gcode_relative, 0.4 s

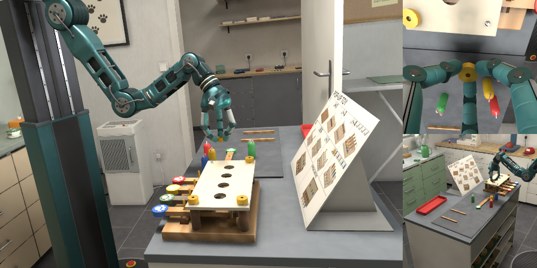R 537 128 162, 3 1 -100, -100 8 -3, 19, tips 0 -20 152, 14 8 152, -15 9 153. Base. Camera 1058 -725 466, -55 79 -28, 83 54 -10

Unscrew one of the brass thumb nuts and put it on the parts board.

G91 G1 X3.7 Y82.7 Z-51.8 A0.1 B0.5 C-6.3 S4.4
M100 (thumb) 0.0 0.2 -0.7
M100 (index) -0.3 -0.4 -0.3
M100 (middle) 0.3 -0.4 -0.3
